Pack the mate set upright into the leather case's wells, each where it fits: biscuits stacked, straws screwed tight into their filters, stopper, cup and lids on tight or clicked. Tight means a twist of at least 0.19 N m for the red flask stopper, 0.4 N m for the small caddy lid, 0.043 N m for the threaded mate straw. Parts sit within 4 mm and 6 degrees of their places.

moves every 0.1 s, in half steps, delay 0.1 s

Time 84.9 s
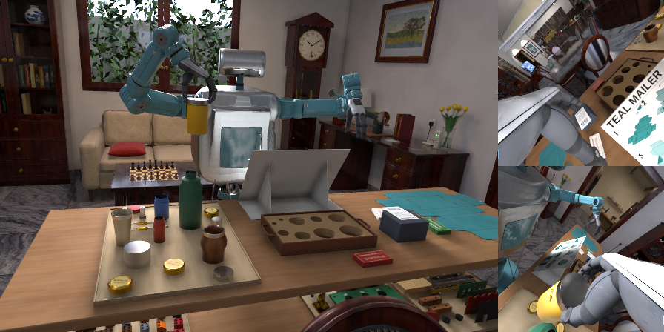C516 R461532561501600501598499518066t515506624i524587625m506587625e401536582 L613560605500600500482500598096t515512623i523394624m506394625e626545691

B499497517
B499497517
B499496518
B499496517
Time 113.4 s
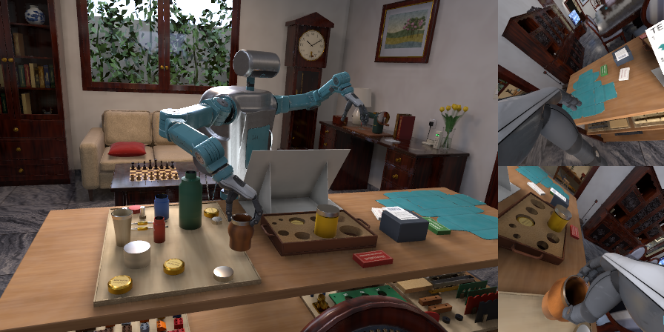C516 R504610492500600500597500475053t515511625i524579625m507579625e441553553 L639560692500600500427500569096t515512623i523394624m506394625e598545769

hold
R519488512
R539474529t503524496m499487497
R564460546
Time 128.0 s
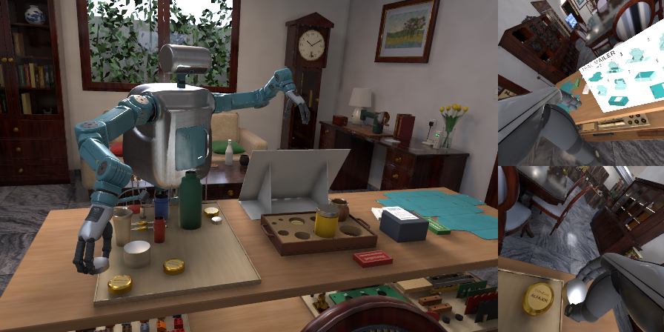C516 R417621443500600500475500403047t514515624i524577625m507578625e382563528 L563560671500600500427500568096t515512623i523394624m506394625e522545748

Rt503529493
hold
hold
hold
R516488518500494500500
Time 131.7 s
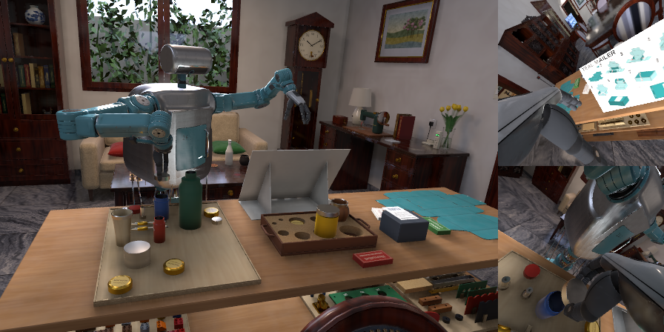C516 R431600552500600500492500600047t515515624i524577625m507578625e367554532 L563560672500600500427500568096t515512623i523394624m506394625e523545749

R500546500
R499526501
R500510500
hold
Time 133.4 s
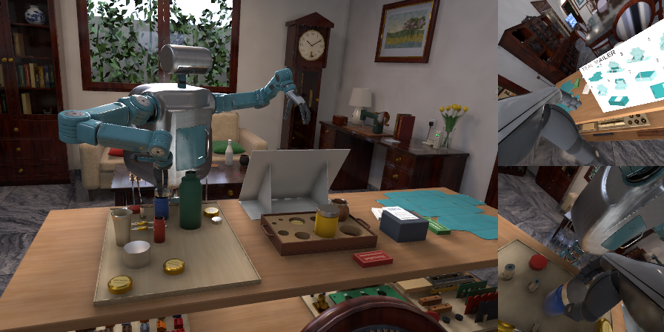C516 R431614552501600500491500600047t515515624i524577625m507578625e367556532 L563560671500600500427500568096t515512623i523394624m506394625e523545748

R500510500
R500508500
R500510500
R500510500
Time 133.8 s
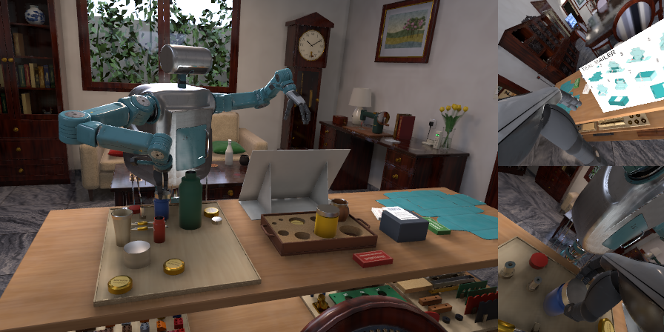C516 R431615552501600501492499600047t515515624i524577625m507578625e367556532 L563560672500600500427500568096t515512623i523394624m506394625e523545748

R500512500
hold
R499508499
hold
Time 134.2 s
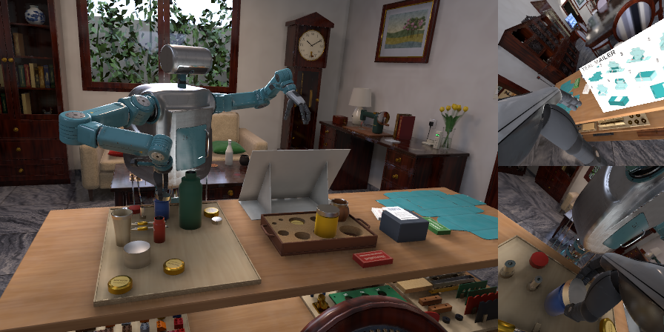C516 R431617552501600501492499600047t515515624i524576625m507578625e368557532 L563560672500600500427500568096t515512623i523394624m506394625e523545749

hold
R500494500
R500482500
R501474501t504530493
R501474501
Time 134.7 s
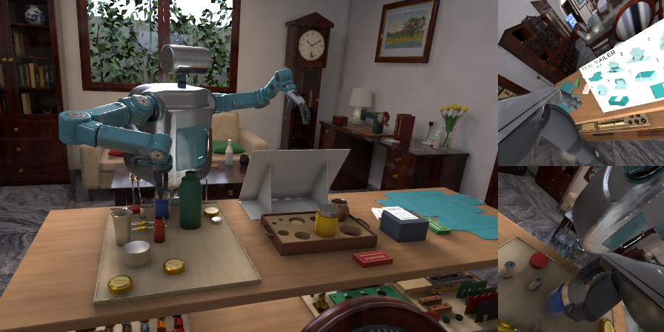C516 R431615552501600501492499600047t515515624i524576625m507578625e367556532 L563560671500600500427500568096t515512623i523394624m506394625e523545748

R501484501
hold
hold
hold
hold
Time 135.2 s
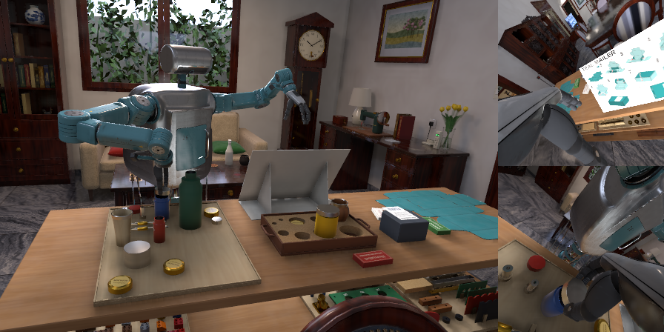C516 R431612552501600501492499600047t516515625i524576625m507578625e367555532 L563560671500600500427500568096t515512623i523394624m506394625e523545748

R499504499501500487500
R496510499505500474500
R493512499506500473500
R493512499505500477500
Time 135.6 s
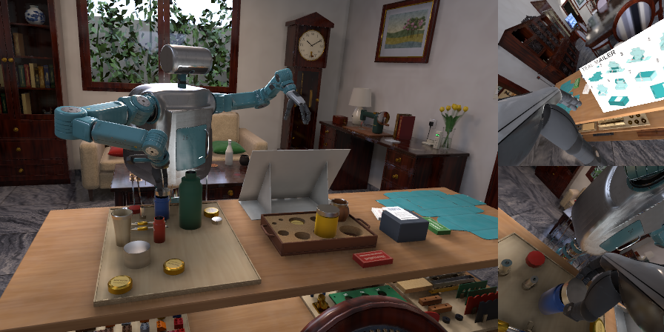C516 R431613552512599503491498600047t516515625i524576625m507578625e364553533 L563560671500600500427500568096t515512623i523394624m506394625e523545748

R497510500502500486500
R499510501
R500508500
R500510500
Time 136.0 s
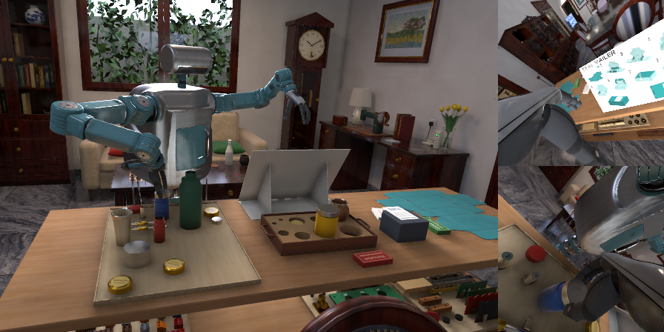C516 R431615552521598504491497600047t516515625i524576625m507578625e360550535 L563560672500600500427500568096t515512623i523394624m506394625e523545749

R500512500t501530493i498485498
R500512500
R499512499
hold
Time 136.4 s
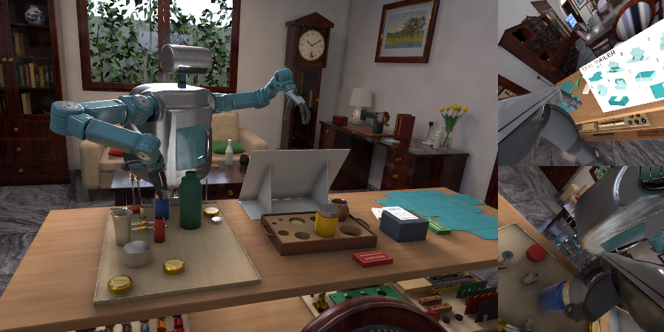C516 R431616552521598504491498600047t515515624i524576625m507578625e360550535 L563560672500600500427500568096t515512623i523394624m506394625e523545749

hold
R500502500
R499496499
R497496497
R496498496
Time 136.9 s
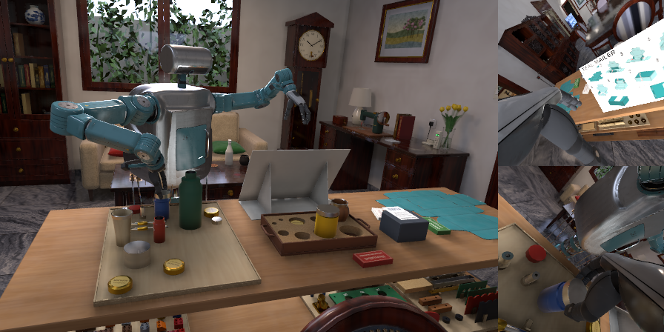C516 R431615552520598504491497600047t515515624i524576625m507578625e360550535 L563560672500600500427500568096t515512623i523394624m506394625e523545748

R497504497
R499508499
R500512500
R500514500
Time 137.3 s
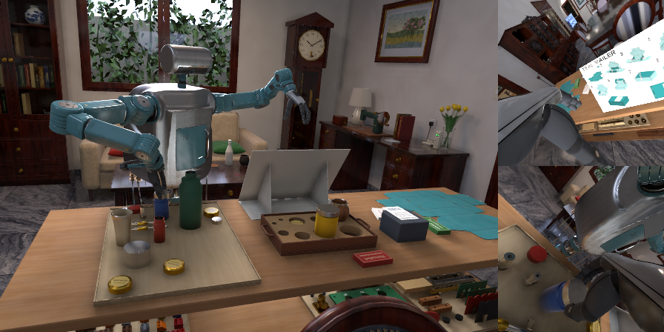C516 R430615552520598505491497600047t515515624i524576625m507578625e359550535 L563560672500600500427500568096t515512623i523394624m506394625e523545748

Rt504530493m500484495
hold
hold
R497502497t506529493
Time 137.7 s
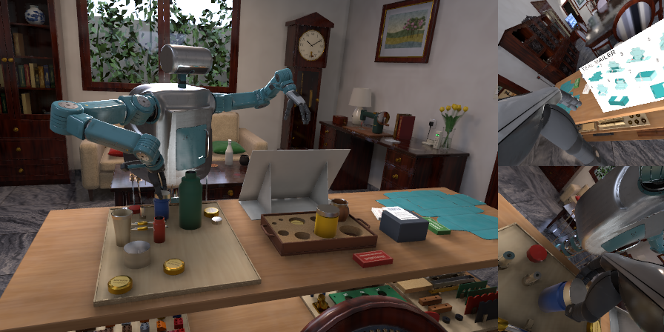C516 R430616552521598504491497600047t513515624i524576625m507578625e360550535 L563560672500600500427500568096t515512623i523394624m506394625e523545749

R499496499
R499496499
hold
R500504500
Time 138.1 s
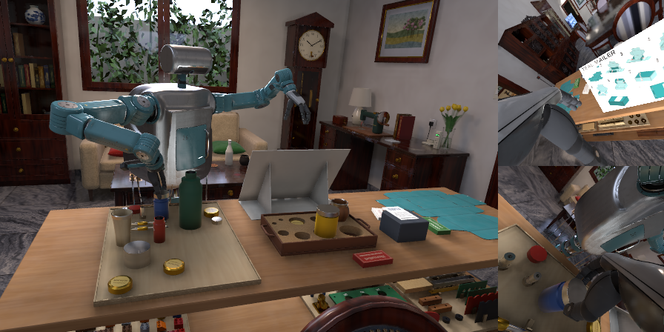C516 R430615552520598504491497600047t516515624i524577625m507578625e359549535 L563560671500600500427500568096t515512623i523394624m506394625e523545748

R500508500
R500512500
R500514500
hold
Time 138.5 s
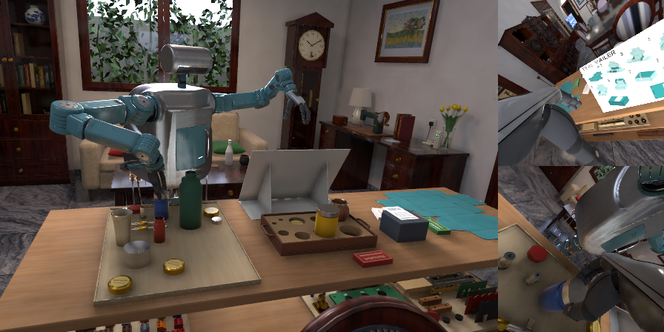C516 R430616552521598504491498600047t516515624i524577625m507578625e360550535 L563560672500600500427500568096t515512623i523394624m506394625e523545748

hold
hold
R497502500
R497496500
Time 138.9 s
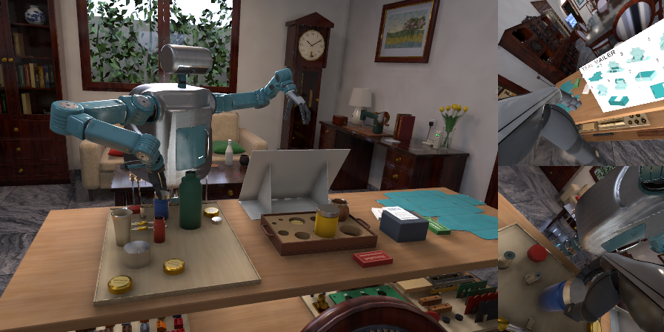C516 R430616552521598504491498600047t515515624i524577625m507578625e360550535 L563560672500600500427500568096t515512623i523394624m506394625e523545748

R499496499
hold
R500504500
R500508500
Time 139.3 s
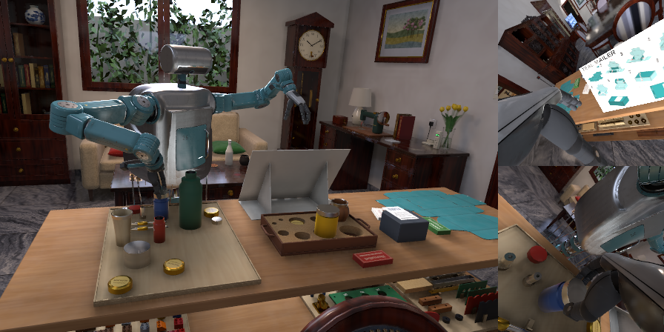C516 R430615552520598504491497600047t517515624i524577625m507578625e359549535 L563560671500600500427500568096t515512623i523394624m506394625e523545748

R500510500t501530493
R500512500
hold
hold
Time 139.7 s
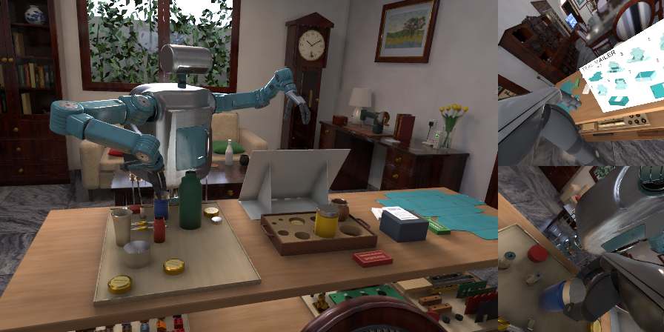C516 R430616552520598504491497600047t516515624i524577625m507578625e360550535 L563560672500600500427500568096t515512623i523394624m506394625e523545748

hold
R500500500
hold
R500504500t503539488i498480495m499480493
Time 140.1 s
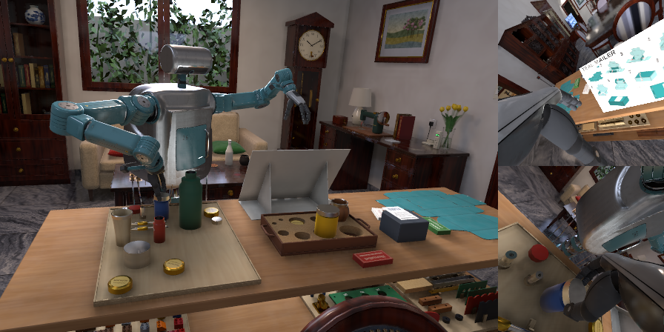C516 R430617552520598504491497600047t516515624i524576626m507578625e360550535 L563560672500600500427500568096t515512623i523394624m506394625e523545748

R500510500t503541487i498479495m499479493
R500516500
R500520500t503542486
R501520499
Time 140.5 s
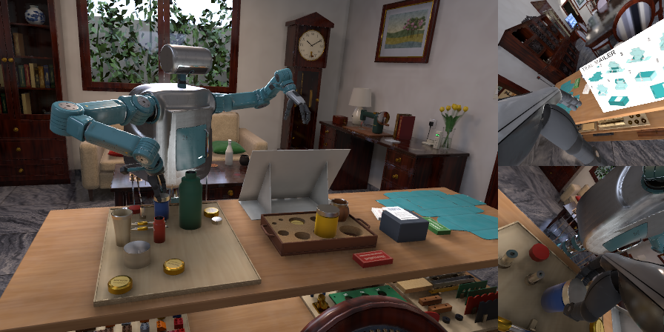C516 R430618552521598504491497600046t516515624i524576625m506577625e360550535 L563560672500600500427500568096t515512623i523394624m506394625e523545748

R500518497
R500514497
R499504499
R500496500
R501488499
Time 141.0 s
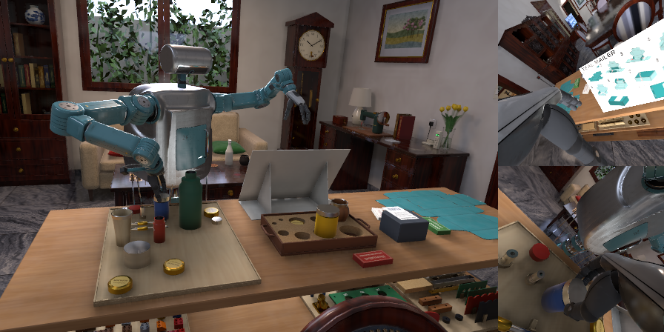C516 R430618552521598505491497600046t516515624i524576625m506577624e360550535 L563560672500600500427500568096t515512623i523394624m506394625e523545749

R501482499
R500478500
R500482500
R500490500
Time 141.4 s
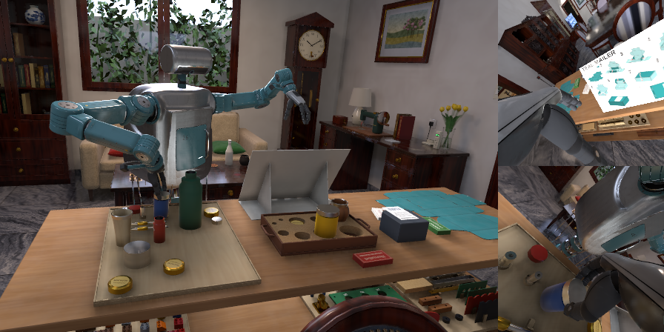C516 R430615552520598504491497600046t516515624i524576625m506577625e359550535 L563560672500600500427500568096t515512623i523394624m506394625e523545748

hold
hold
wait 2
R500476500
R500450500
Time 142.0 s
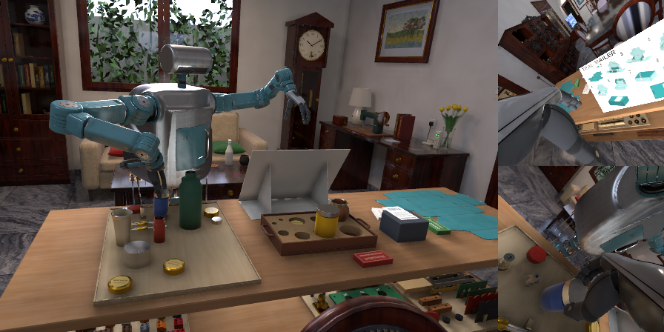C516 R430614552520598504491497600046t516515624i524576625m506577625e359549536 L563560671500600500427500568096t515512623i523394624m506394625e523545748

R500424500
R500410500
R500404500
R500404500
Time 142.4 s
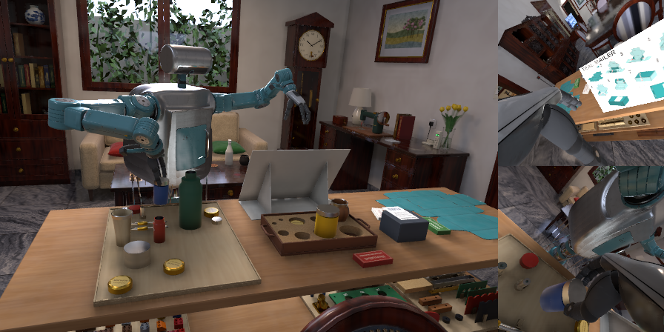C516 R430600552521598504491498600046t516515624i524576625m506577625e357546537 L563560672500600500427500568096t515512623i523394624m506394625e523545748

R500404500
R500404500
R500406500
R500412500
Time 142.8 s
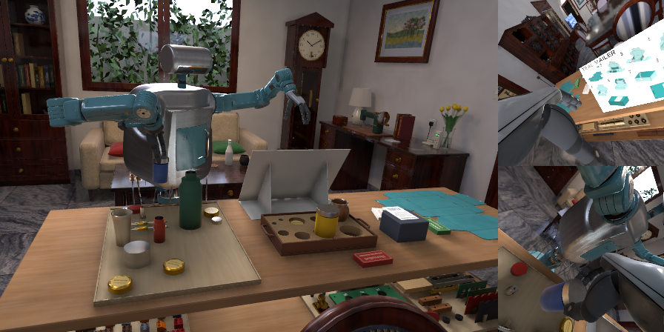C516 R430580552521598504491498600046t516515624i524576625m506577625e358546536 L563560672500600500427500568096t515512623i523394624m506394625e523545748

R500428500
R500448500
R501472501
hold
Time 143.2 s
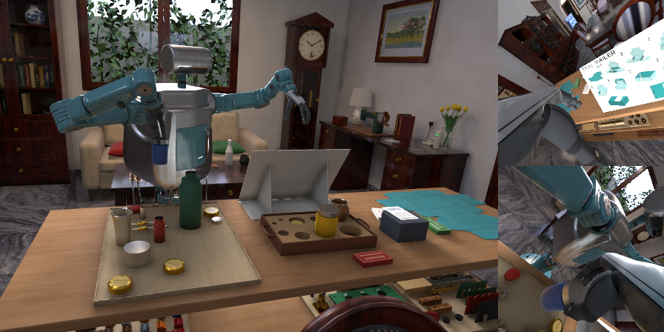C516 R430563552521598504491497600046t516515624i524576625m506577625e365548533 L563560671500600500427500568096t515512623i523394624m506394625e523545748

hold
hold
hold
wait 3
B503503500
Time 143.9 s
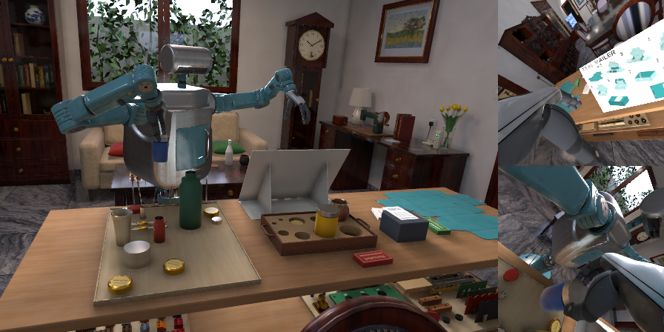C516 R430563552520598505491497600046t516515624i524576625m506577625e365548533 L563560671500600500427500568096t515512623i523394624m506394625e523545748

B511512500
R503500500 B522524500
B531534500
B535538499
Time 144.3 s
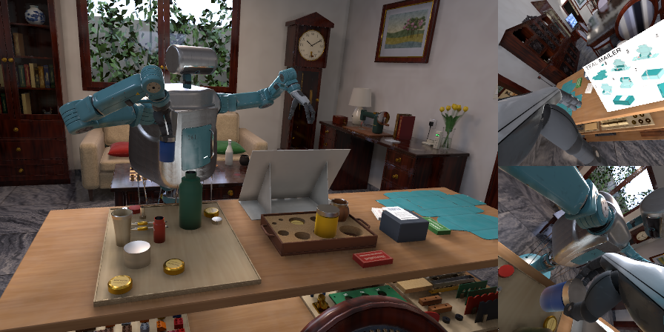C516 R438563554521598505491497600046t516515624i524576625m506577625e371548534 L572560674500600500427500568096t515512623i523394624m506394625e529545750

B533535499
B525527500
R496500499 B514516500
hold
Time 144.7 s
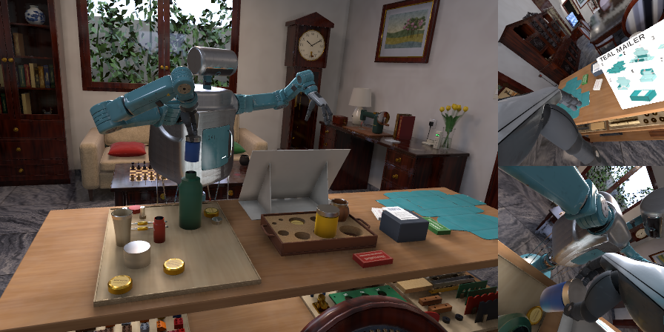C516 R458563559520598504491497600046t516515624i524576625m506577625e391548539 L591561678500600500427500568096t515512623i523394624m506394625e549545755

hold
hold
hold
hold
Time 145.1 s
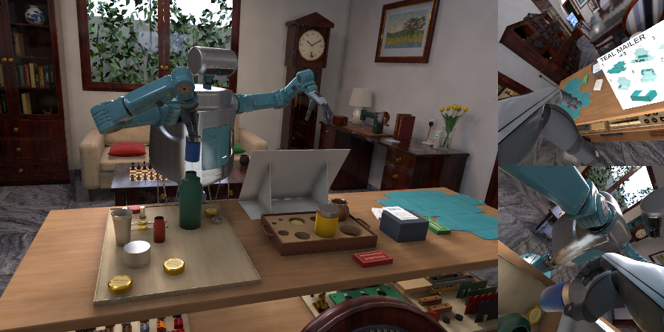C516 R457563559521598504491497600046t516515624i524576625m506577625e392548540 L591560678500600500427500569096t515512623i523394624m506394625e551545755

hold
hold
hold
hold
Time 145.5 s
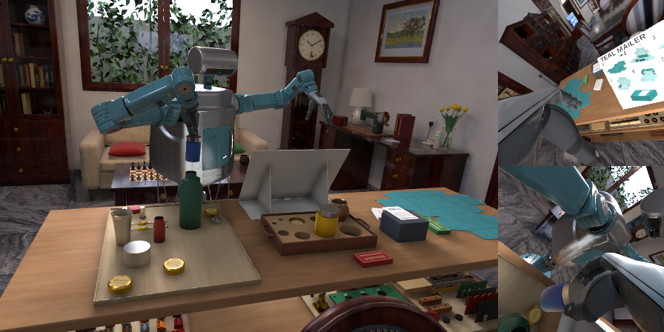C516 R458563559520598504491497600046t516515624i524576625m506577625e392548540 L591560678500600500427500569096t515512623i523394624m506394625e551545755

R521498492500506500500
R545498482500514500500
R573506470500532500500
R588514462500548500500
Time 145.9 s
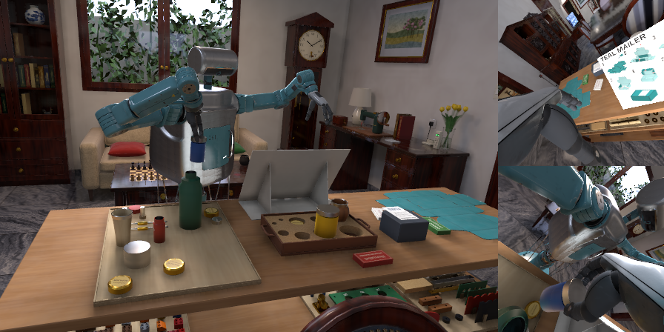C516 R464563556520598503498497600046t516515624i524576625m506577625e397550538 L591560678500600500427500569096t515512623i523394624m506394625e551545755

R594522462500560497500
R596526462500566497500
R598528460499568499500
R599530459499568499500
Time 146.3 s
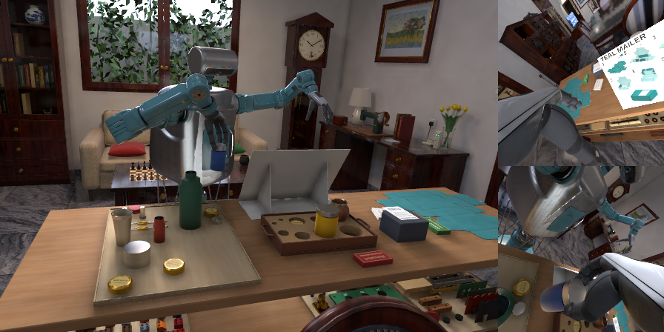C516 R486569547519598493546497589046t516515624i524576625m506577625e407555535 L591560678500600500427500569096t515512623i523394624m506394625e551545755

R599532459498568496500
R599534459498568496500e541512495
R601536460497568497500e549510494
R601536460497570497500
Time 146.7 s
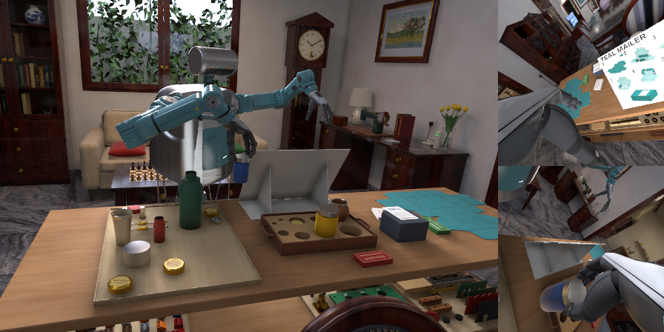C516 R504575539515598485578497562046t516515624i524576625m506577625e414558534 L591560678500600500427500569096t515512623i523394624m506394625e551545755

R601538460497570497500
R599538459497568497500
R598542460497568497500
R598544460497568497500
